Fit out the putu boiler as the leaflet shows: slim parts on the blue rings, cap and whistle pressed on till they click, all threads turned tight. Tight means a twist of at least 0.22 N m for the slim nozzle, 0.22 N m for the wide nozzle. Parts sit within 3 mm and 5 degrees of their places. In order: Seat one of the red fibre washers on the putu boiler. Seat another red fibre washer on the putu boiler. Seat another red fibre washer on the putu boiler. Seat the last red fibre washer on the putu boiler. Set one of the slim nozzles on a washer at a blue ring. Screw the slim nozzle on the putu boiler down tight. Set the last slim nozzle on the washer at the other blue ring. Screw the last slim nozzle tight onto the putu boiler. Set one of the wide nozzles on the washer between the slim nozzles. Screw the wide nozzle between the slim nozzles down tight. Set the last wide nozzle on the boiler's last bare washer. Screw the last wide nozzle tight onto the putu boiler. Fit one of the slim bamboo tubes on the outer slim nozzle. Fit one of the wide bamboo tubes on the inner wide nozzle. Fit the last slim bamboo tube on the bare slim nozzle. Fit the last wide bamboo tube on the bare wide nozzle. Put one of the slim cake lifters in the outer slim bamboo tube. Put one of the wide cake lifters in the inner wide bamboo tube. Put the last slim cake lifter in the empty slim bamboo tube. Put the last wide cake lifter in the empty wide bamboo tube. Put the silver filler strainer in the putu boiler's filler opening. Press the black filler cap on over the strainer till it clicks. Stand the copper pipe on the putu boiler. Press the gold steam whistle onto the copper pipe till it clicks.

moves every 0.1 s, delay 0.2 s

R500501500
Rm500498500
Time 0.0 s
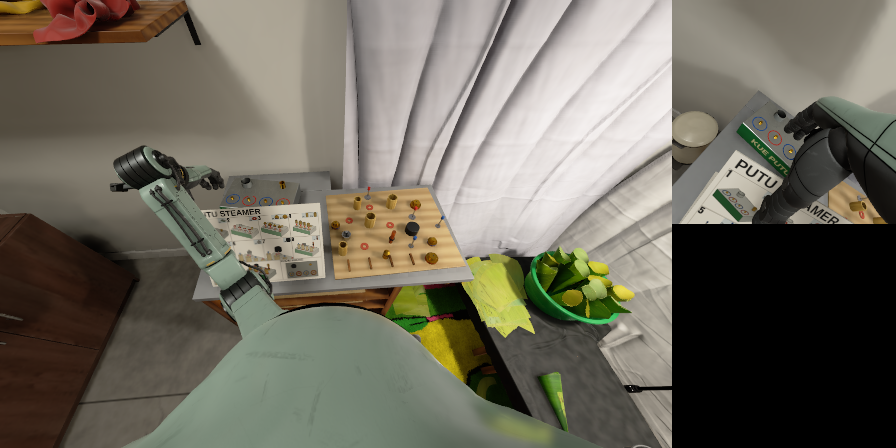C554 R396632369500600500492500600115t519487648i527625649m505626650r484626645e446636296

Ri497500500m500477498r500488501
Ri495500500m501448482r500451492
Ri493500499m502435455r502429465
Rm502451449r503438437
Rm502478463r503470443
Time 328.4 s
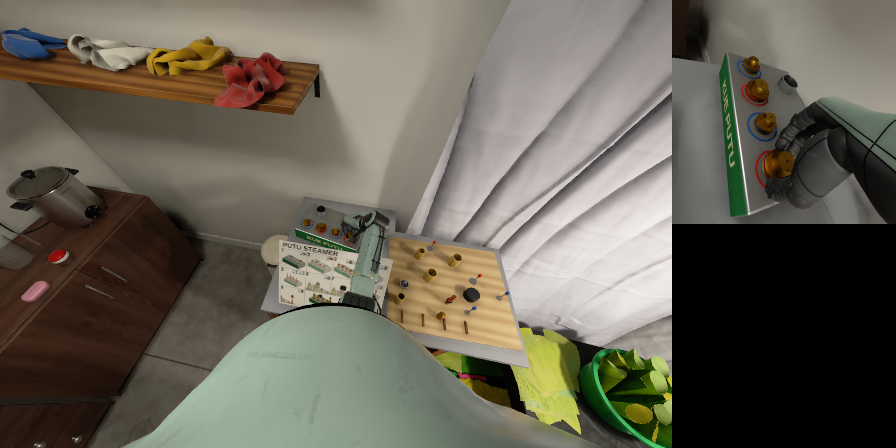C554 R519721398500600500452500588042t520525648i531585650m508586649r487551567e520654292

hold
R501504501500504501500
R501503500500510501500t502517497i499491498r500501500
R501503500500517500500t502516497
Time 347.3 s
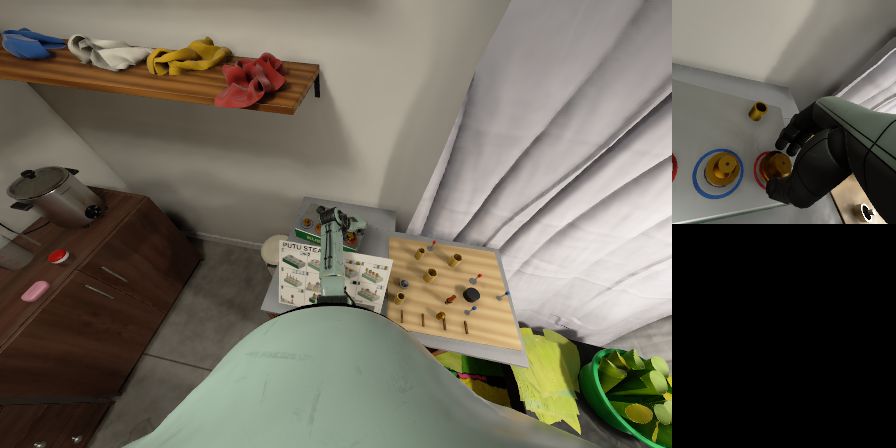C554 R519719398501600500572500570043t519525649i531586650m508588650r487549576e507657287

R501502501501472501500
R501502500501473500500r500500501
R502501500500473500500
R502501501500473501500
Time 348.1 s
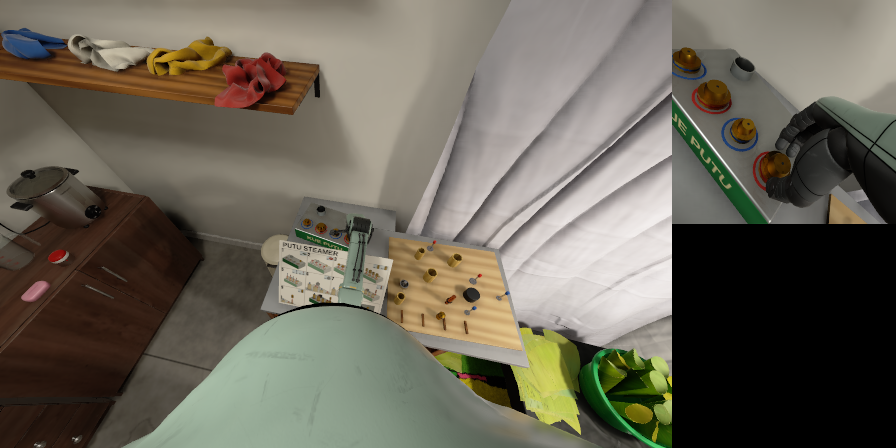C554 R519719398501600501495500600041t519526649i531586650m508586650r487549580e515658284

R502502501500472501500
R502502501500471501500
R502501501499470501500
R501502501499469501500
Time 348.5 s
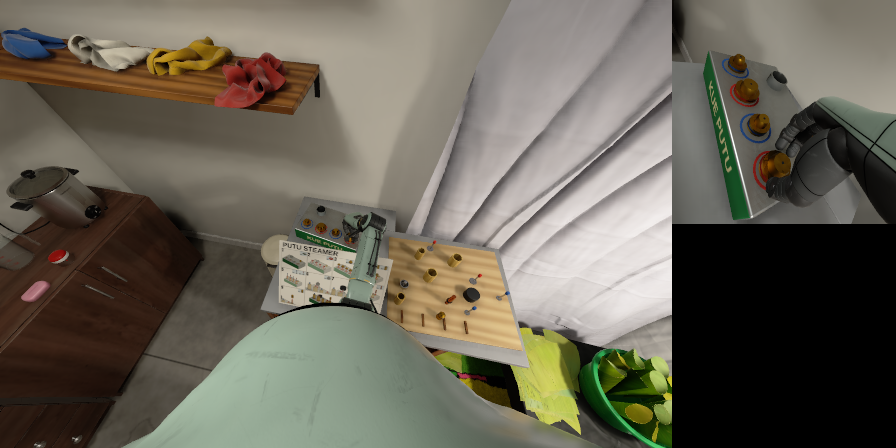C554 R519719398501600501459500591041t519526649i531586650m508586650r487549580e519655290

R501502501499468500500
R502502502499472500500
R502501502499485501500
R501501501499496501500
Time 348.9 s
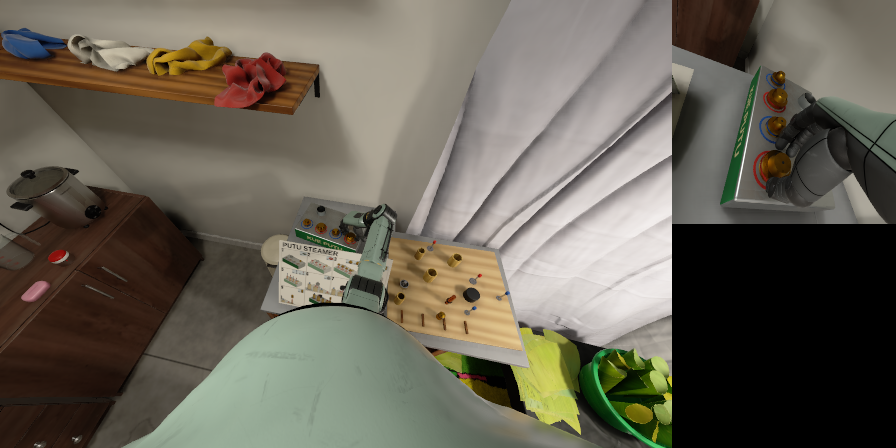C554 R519719398501600501418500558041t519526649i531586650m508586650r487549580e527643306

hold
hold
Rt500503500i500497500m500498500
R502503502500501500500t500505500i500495500m500495500
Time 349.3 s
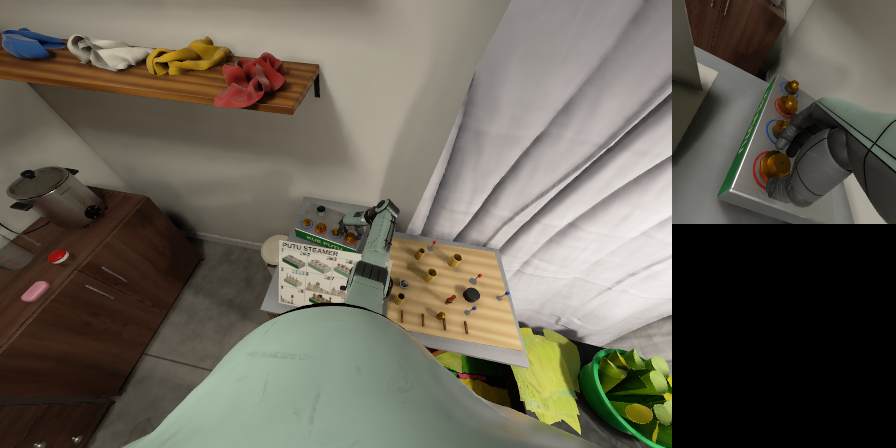C553 R519719398500600500414500551041t519526649i531586650m508586650r487549580e528642308

R502503502500502500500t500505500i500495500
Rt500505500i500495500m500495500
R502502501500502500500t500504500i500495500m500500499
R502502501500503500500t500499500i500495500
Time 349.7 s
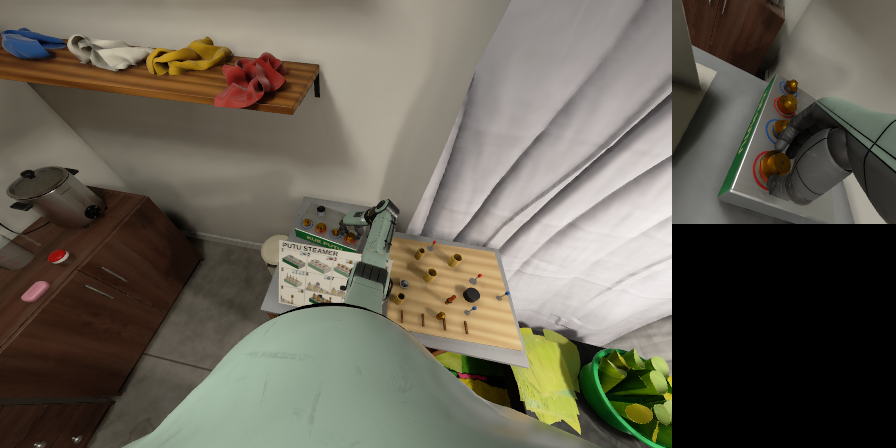C554 R519719398500600500415500552033t519530649i530581650m508583650r487549580e528642307

R502502501500505500500t500499500i500494500
R501502501500509500500t501506499i500497499m500496500r500500499
R501503501500519500500t501511498i499495498m500494499r500500496
R502503501500527500500t501514497i499495498m500493499
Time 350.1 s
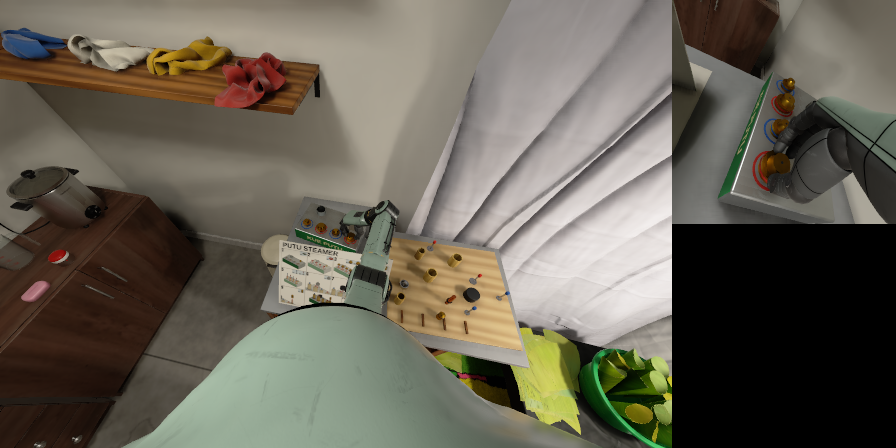C554 R519719398500600500417500556031t519530649i531578651m508583649r487549580e527644305

R501503501500530500500t501511497m500496499r500500496
R501503502500530500500t502511497i499492498r500500497
R501502502500529500500t502513497i498491498m500497499r500500497
R501502501500528500500t502514497r500500497
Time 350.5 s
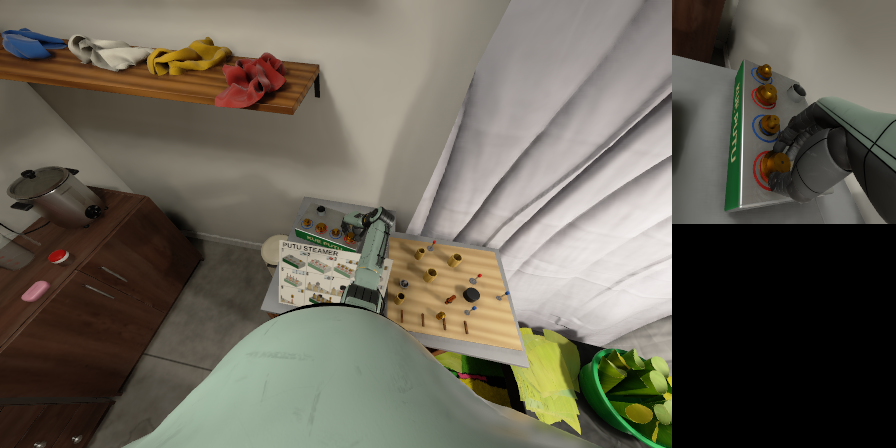C553 R519719398500600500448500586027t519533648i531578650m508579649r487549575e521654292

R500502501500528500500i498491497r500501497
R501502502500527499500m500497499r500501497
R501502502500526499500r500501497
R501502502500526500500
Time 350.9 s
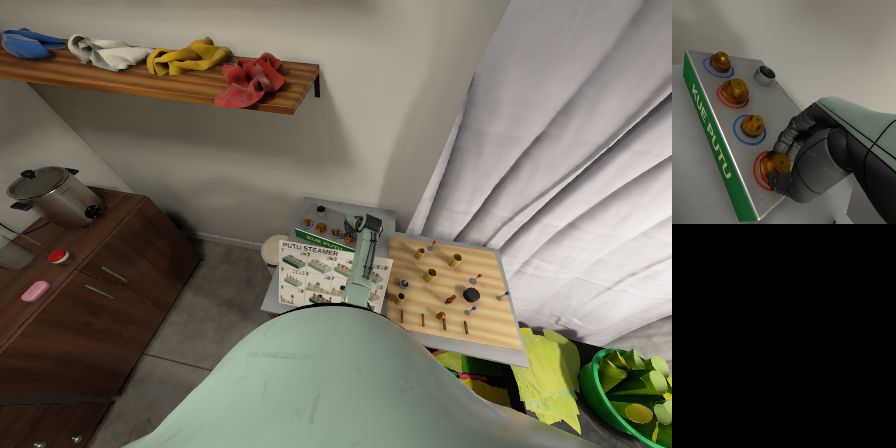C553 R519719398499600500490500599026t519533648i531578650m508578649r487549571e515658284

R501502502500526500500r500501498
R501502502500527499500
R501502502500527499500
R501502502500527500500t503515496r500501499
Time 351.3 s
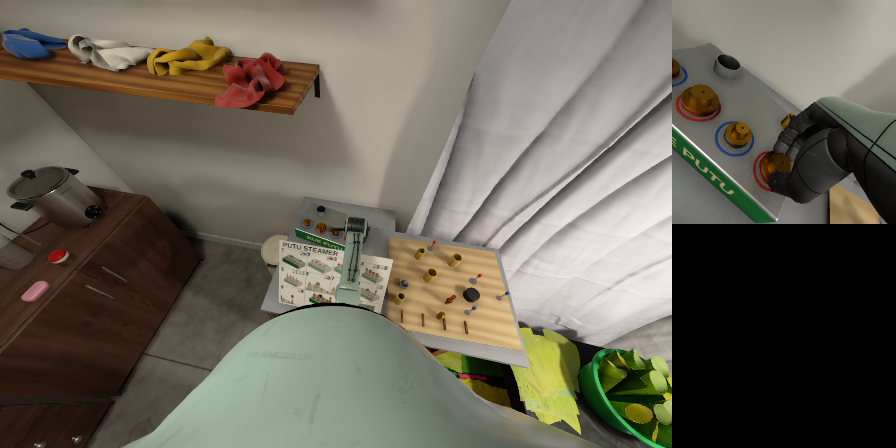C553 R519719398499600500530500595026t519533649i531578650m508578649r487550569e511659283

R501502502499528500500
R500502502499530499500
R501502502499531499500
R501502502499533500500
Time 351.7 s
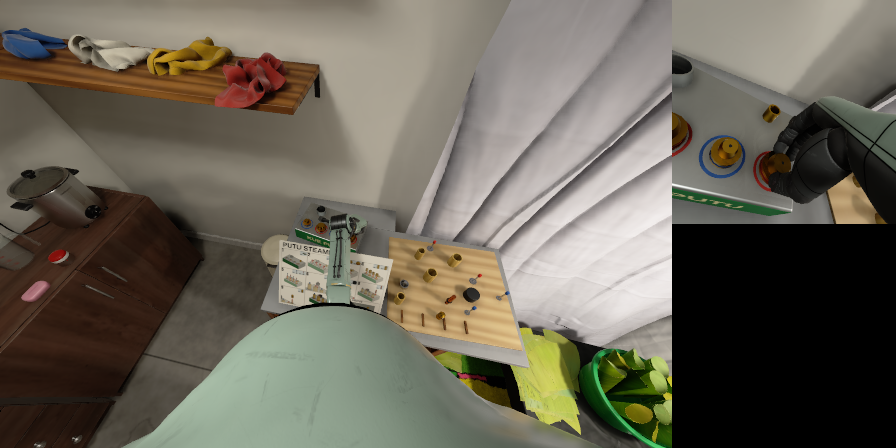C553 R519719398499600501563500578026t518533648i531578650m508578649r487551568e508658286

R501502502499535500500
R501502502499533500500
R501502502499530500500
R501502502499528500500
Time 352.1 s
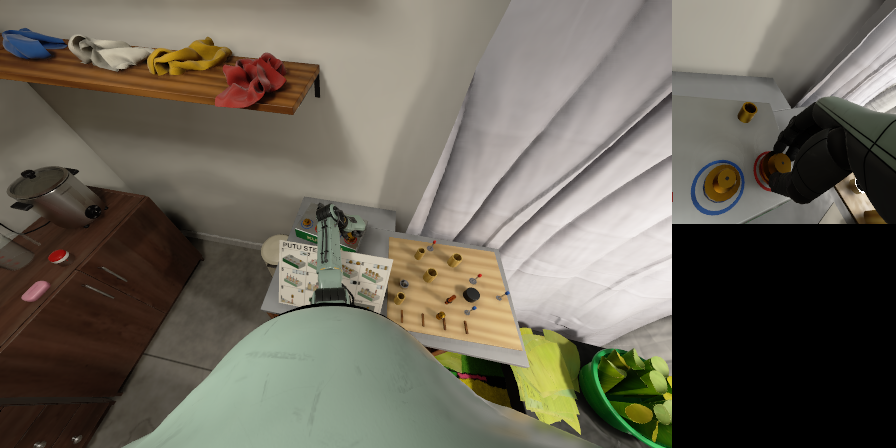C553 R519719398500600501593500537026t518533648i531578650m508578649r487552567e504652298

R501502502499519500500
R501502502499508501500
hold
R501502501
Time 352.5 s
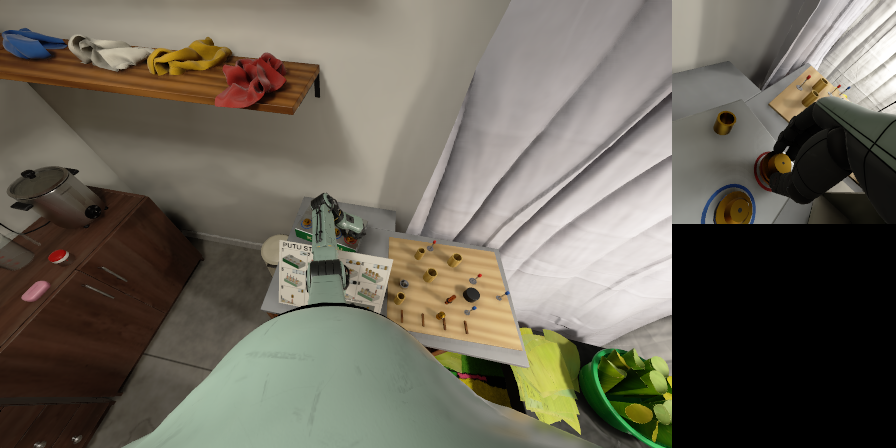C553 R519719398501600501600499498026t517533648i531578650m508579649r487552567e501642311

Rt505513497i499492498
R501502501499499500500t502506499i499496499m500499500
Rt500499500i500501500m500501500
R501502501499498501500
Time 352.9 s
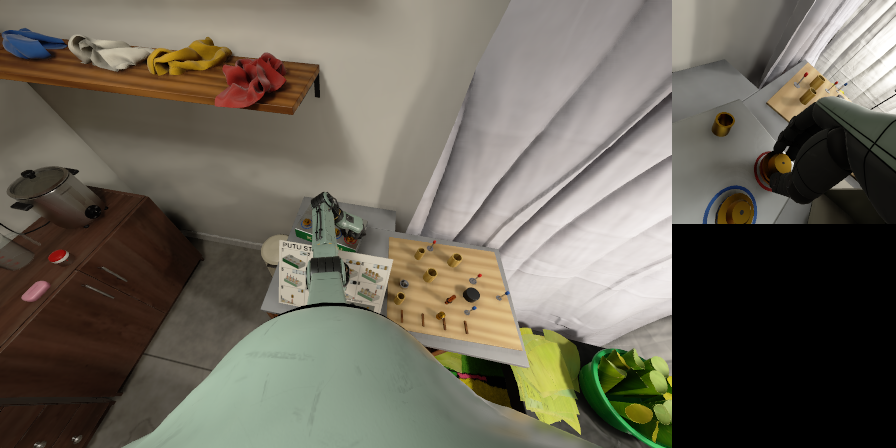C553 R519719398501600501600499497026t517533648i531578650m508579649r487552567e501641312

R501502501499497501500t500499500i500501500m500501500
R501502501500494500500t500499500i500501500m500501500
R501502500500489500500t500498500i500502500m500502500
R501502500500481501500t501495500i500506500m500506500r500499502
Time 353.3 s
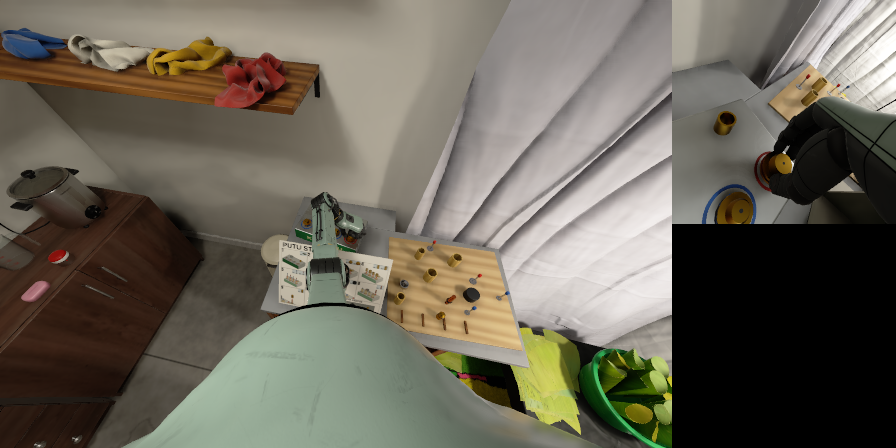C554 R519719398500600500600500500030t517531648i531579650m508580649r487552567e501641311

R501502499500473501500t502495500i500506500m500508501r500498506
R501502499500468500500m501508501r500497508
R501502499500467500500t502499500m501506501r500498508
R502502500500467500500m500500501r500499506
